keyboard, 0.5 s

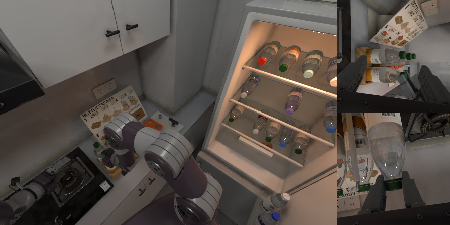R -342 738 404, -74 49 46, -53 -2 -85, 31. L -487 681 302, 18 43 88, 50 -82 29, 94. Base. Head -36 46. Camera 1761, 0 72 69, 100 0 0

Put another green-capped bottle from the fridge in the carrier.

R> f1 z21
